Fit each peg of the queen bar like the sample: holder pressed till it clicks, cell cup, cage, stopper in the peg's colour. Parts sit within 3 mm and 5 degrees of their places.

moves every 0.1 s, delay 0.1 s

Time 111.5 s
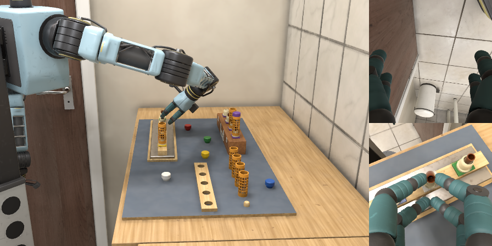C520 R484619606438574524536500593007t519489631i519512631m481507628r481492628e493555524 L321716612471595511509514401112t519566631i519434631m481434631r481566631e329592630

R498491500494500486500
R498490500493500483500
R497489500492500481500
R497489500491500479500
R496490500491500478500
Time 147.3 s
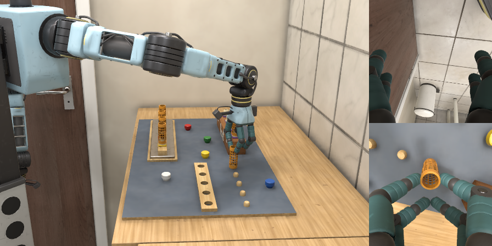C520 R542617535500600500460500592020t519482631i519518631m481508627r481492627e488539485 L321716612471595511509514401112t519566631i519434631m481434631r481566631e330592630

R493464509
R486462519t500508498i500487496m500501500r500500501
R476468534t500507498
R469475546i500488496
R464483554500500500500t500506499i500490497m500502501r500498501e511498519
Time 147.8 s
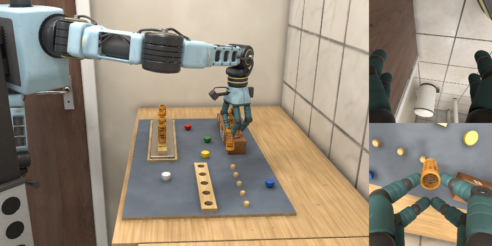C520 R540604539500600500460500592020t519482631i519518631m481508627r481492628e488536483 L321716612471595511509514401112t519566631i519434631m481434631r481566631e330592630

R462487557t500505499i500492498m500503502r500496501
R462488557t500504499i500493498m500505502r500495501
R462489557t500503499i500494498m500505501r500495501
R462489556i500495499m500505501r500496501
R462489557t500502499i500496499r500497501
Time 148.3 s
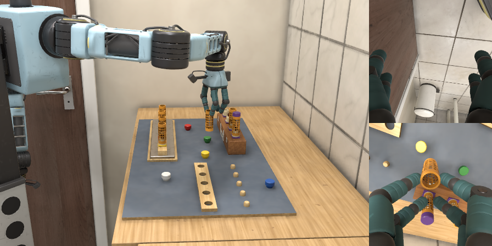C520 R523596564501600499460501592021t519481631i519519631m481512629r481488629e493536494 L321716612471595511509514401112t519566631i519434631m481434631r481566631e329592630

R462489556t500506498i500491497m500497499r500502499e510498544
R462489557t500509497i500486495m500492497r500508497e507497545
R462489556i500485495m500491497e505495550
R462488556t500509497r500506498
R462489556i500486495m500498499r500502499
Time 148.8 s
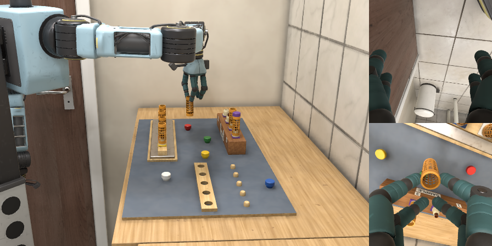C520 R506592589501600499460501592020t519482631i519518631m481508628r481491628e496536513 L321716612471595511509514401112t519566631i519434631m481434631r481566631e329592630

R461489557t500507498i500488496m500501501r500499501
R461492557t500506498i500491497m500503501r500497501
R462497556t500505499i500492498m500504502r500496502
R465510552t500504499i500493498m500505502r500495502
R469522545e481508545
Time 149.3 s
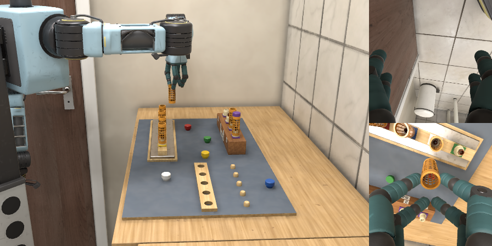C520 R490588614501600499460501592021t519482631i519519631m481509628r481490628e493535537 L321716612471595511509514401112t519566631i519434631m481434631r481566631e329592630

R479528530t500504499i500493498m500503501e485511531
R489527516i500494498r500498500e491509515
R496518504i500493498r500499500
R500509499i500492498m500499500r500501500
Rt500506498i500490497m500497499r500503499
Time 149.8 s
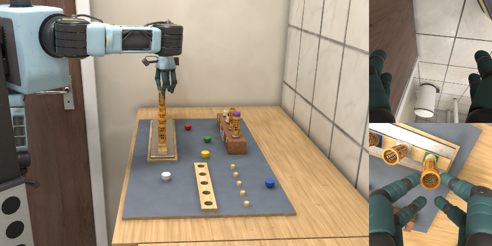C520 R481598627501600499460501592021t519481631i519519631m481513630r481486630e487539550 L321716612471595511509514401112t519566631i519434631m481434631r481566631e329592630

Rt500507498i500489496m500496498r500504498
Rt500506498i500490497r500503499
Ri500491497m500500499r500501500
Rt500505499m500501501r500499501
R500500498m500502501
R501500497r500499500
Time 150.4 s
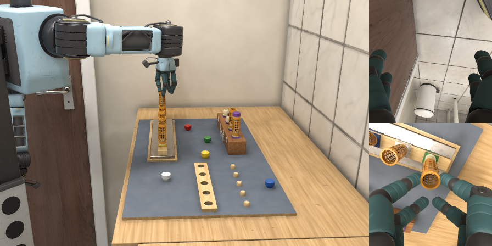C520 R481599627501600500460501592021t519482631i519518631m481510628r481490629e487539550 L321716612471595511509514401112t519566631i519434631m481434631r481566631e329592630

Ri500493498r500498500
Rt500504499i500494499m500502501r500497501
Rt500503499i500495499m500503501r500497501
Ri500495499m500504501r500497501
Ri500495499
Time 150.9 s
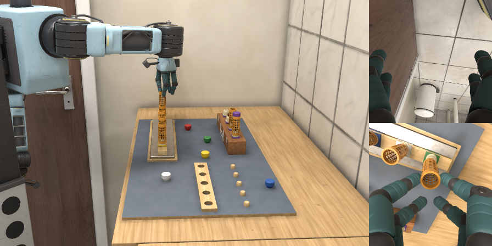C520 R481599626501600500460501592021t519481631i519519632m481513629r481487630e487539550 L321716612471595511509514401112t519566631i519434631m481434631r481566631e329592630

R499501500r500498501
R499504500501500500500t500505498i500492497m500498499r500502499
R499507501t500506498i500489496m500494498r500505498
R499509500t500507498i500488496r500506498
R499511499t500508498i500486495m500493498r500507498
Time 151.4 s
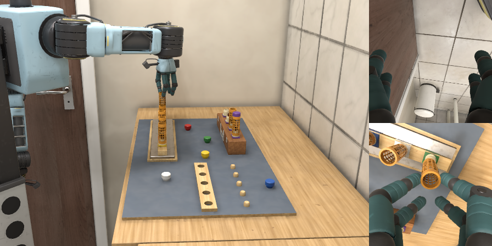C520 R481600627501600500460500592021t519482631i519519632m481513629r481487629e487540550 L321716612471595511509514401112t519566631i519434631m481434631r481566631e329592630

R499512499t500508497r500505498
R500512499t500507498i500488496m500499500r500501500
R500512499t500505499i500491497m500503501r500497501
R500511498t500504499i500493498m500505502r500495502
R500509498t500503499i500494498m500506502r500494502
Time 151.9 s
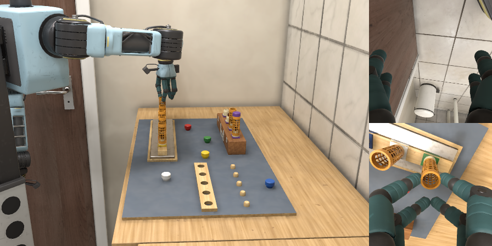C520 R481605627501600500460500592020t519482631i519519632m481508628r481492628e487542550 L321716612471595511509514401112t519566631i519434631m481434631r481566631e329592630

R500506499t500503499i500495498
Ri500495499m500504501r500496501
R499501499
Rt500505498i500491497m500498499r500502499
Rt500508497i500487495m500493497r500507497
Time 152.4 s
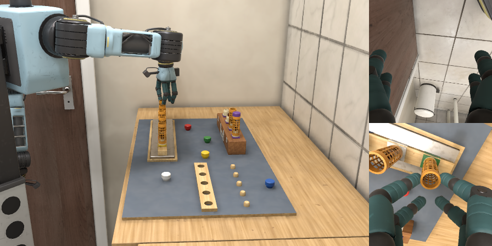C520 R481608627501600500460500592021t519481631i519519632m481515630r481485630e486543550 L321716612471595511509514401112t519566631i519434631m481434631r481566631e329592630

Rt500509498i500485495m500491497r500509497
Rt500504499i500493498m500498499r500502499
R500499499t500499500i500501500m500505502r500495502
R500498499t500498500i500503500m500509502r500491502
Rt500496500i500505500m500509502r500491502
